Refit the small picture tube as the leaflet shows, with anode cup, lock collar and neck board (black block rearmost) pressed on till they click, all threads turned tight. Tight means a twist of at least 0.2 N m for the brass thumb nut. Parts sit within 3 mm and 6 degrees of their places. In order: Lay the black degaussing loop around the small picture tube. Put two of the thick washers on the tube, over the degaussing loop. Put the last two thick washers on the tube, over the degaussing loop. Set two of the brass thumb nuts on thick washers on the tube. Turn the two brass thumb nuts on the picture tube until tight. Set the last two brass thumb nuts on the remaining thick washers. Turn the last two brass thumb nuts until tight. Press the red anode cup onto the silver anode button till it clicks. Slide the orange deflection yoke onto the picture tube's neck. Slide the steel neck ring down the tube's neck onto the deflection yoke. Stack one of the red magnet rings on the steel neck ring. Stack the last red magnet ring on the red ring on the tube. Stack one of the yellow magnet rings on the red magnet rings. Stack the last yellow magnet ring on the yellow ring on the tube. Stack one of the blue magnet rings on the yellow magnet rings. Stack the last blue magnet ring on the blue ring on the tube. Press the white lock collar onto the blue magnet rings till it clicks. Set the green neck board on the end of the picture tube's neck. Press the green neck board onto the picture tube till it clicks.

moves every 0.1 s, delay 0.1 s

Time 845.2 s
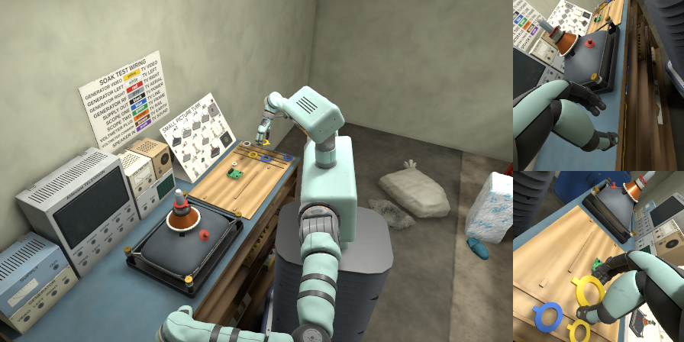C539 R509731599501600501440501420042t513511604i521566605m506565605e587701596 L458724366500600500522500403036t513485604i520437606m506436605e532679334

R475480454
R475480454
R475480454499501501500
R474480455
R474480455e467487507
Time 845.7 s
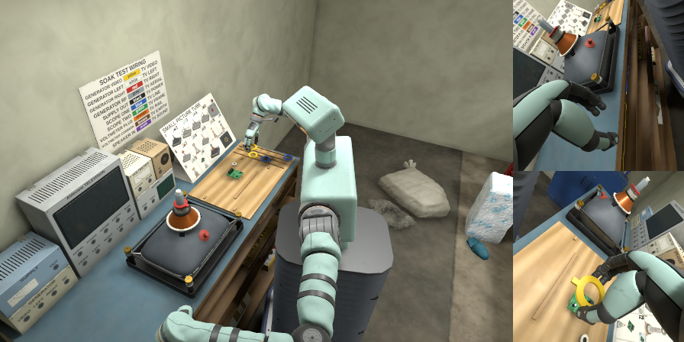C539 R495721574501600501440501420042t513511604i521566605m506565605e575695600 L458724366500600500522500403036t513485604i520437606m506436605e532679334

R475480455e463487505
R475479455
R475479454
R475480454499501502500e453493497
R474479455e448500492
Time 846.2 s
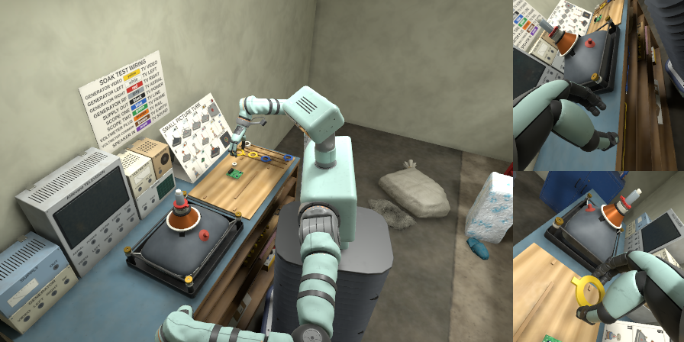C539 R481711549501600501439501421042t513511604i521566605m506565605e552687602 L458724366500600500522500403036t513485604i520437606m506436605e532679334

R474479455
R475479454
R475479454
R475479454499501501500
R475479454
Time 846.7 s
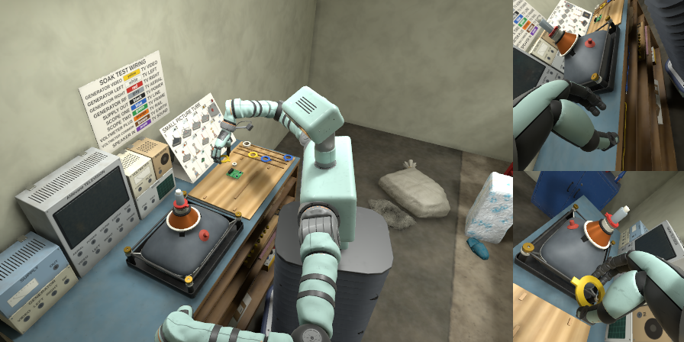C539 R467701525500600500439501421042t513511604i521566605m506565605e522684592 L458724366500600500522500403036t513485604i520437606m506436605e532679334

R475479454e452494466
R474479454
R475480455
R475480455499501502500
R475482454
